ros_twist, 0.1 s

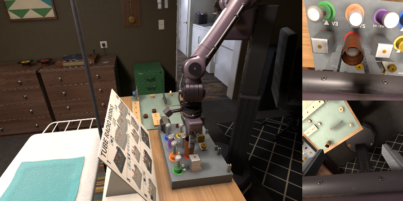R 436 88 574, 0 0 -100, 0 -100 0, 110. L 135 681 120, 0 0 -100, 47 -88 0, 36. Base. Camera 41 1250 595, 35 -81 -46, -93 -37 -5

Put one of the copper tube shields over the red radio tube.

right_twist: {linear: {x: 0.000, y: 0.000, z: 0.000}, angular: {x: 0.00, y: 0.00, z: 0.00}}
right_gripper: {position: 0.110}
left_twist: {linear: {x: -0.002, y: 0.008, z: -0.046}, angular: {x: 0.00, y: 0.00, z: 0.00}}
left_gripper: {position: 0.034}
cmd_vel: {linear: {x: 0.000, y: 0.000}, angular: {z: 0.00}}
